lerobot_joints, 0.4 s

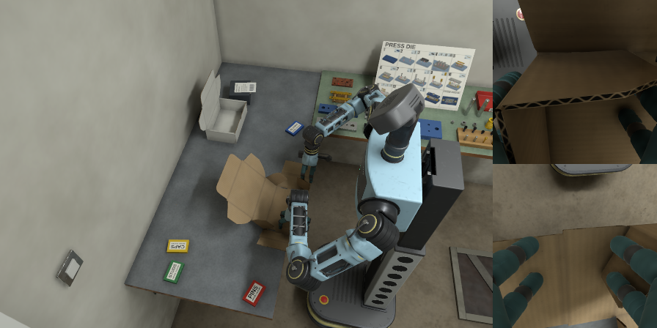R joints 2 64 -35 129 57 -77 -38, 307 -220 43, -1 18 -98, 6 98 18, 59, tips 18 -38 131, 19 38 131, -19 38 131, -19 -38 131. L joints 45 27 -85 110 44 -88 -101, 329 38 14, 5 1 -100, 100 -5 5, 85, tips 19 51 132, 19 -51 131, -19 -51 132, -19 50 131. Torso joints 752. Base. Camera 249 813 1462, 19 -58 -79, -97 -24 -6
{"right_j1.pos": 2.4, "right_j2.pos": 63.8, "right_j3.pos": -34.8, "right_j4.pos": 129.1, "right_j5.pos": 56.9, "right_j6.pos": -77.1, "right_j7.pos": -38.1, "right_grip.pos": 53, "right_thumb_x.pos": 18.5, "right_thumb_y.pos": -37.9, "right_thumb_z.pos": 131.1, "right_index_x.pos": 18.6, "right_index_y.pos": 37.7, "right_index_z.pos": 130.9, "right_middle_x.pos": -18.6, "right_middle_y.pos": 37.6, "right_middle_z.pos": 130.9, "right_ring_x.pos": -18.6, "right_ring_y.pos": -38.2, "right_ring_z.pos": 130.9, "left_j1.pos": 45.2, "left_j2.pos": 26.8, "left_j3.pos": -85.0, "left_j4.pos": 109.5, "left_j5.pos": 44.4, "left_j6.pos": -88.2, "left_j7.pos": -101.1, "left_grip.pos": 76, "left_thumb_x.pos": 18.5, "left_thumb_y.pos": 50.8, "left_thumb_z.pos": 131.7, "left_index_x.pos": 18.6, "left_index_y.pos": -50.8, "left_index_z.pos": 131.1, "left_middle_x.pos": -18.6, "left_middle_y.pos": -50.5, "left_middle_z.pos": 131.6, "left_ring_x.pos": -18.6, "left_ring_y.pos": 49.8, "left_ring_z.pos": 131.0, "t1.pos": 752.5, "forward.pos": 0.0, "left.pos": 0.0, "turn_left.pos": 0.0}

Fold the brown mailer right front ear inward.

{"right_j1.pos": 12.7, "right_j2.pos": 47.1, "right_j3.pos": -42.3, "right_j4.pos": 123.0, "right_j5.pos": 49.8, "right_j6.pos": -85.9, "right_j7.pos": -34.9, "right_grip.pos": 53, "right_thumb_x.pos": 18.5, "right_thumb_y.pos": -38.0, "right_thumb_z.pos": 131.2, "right_index_x.pos": 18.6, "right_index_y.pos": 37.7, "right_index_z.pos": 131.1, "right_middle_x.pos": -18.6, "right_middle_y.pos": 37.6, "right_middle_z.pos": 131.1, "right_ring_x.pos": -18.6, "right_ring_y.pos": -37.9, "right_ring_z.pos": 130.9, "left_j1.pos": 44.9, "left_j2.pos": 26.4, "left_j3.pos": -84.6, "left_j4.pos": 107.0, "left_j5.pos": 46.8, "left_j6.pos": -87.3, "left_j7.pos": -103.3, "left_grip.pos": 63, "left_thumb_x.pos": 18.6, "left_thumb_y.pos": 46.5, "left_thumb_z.pos": 131.7, "left_index_x.pos": 18.6, "left_index_y.pos": -40.7, "left_index_z.pos": 131.3, "left_middle_x.pos": -18.6, "left_middle_y.pos": -41.9, "left_middle_z.pos": 131.6, "left_ring_x.pos": -18.6, "left_ring_y.pos": 38.7, "left_ring_z.pos": 132.0, "t1.pos": 751.7, "forward.pos": 0.0, "left.pos": 0.1, "turn_left.pos": 0.0}
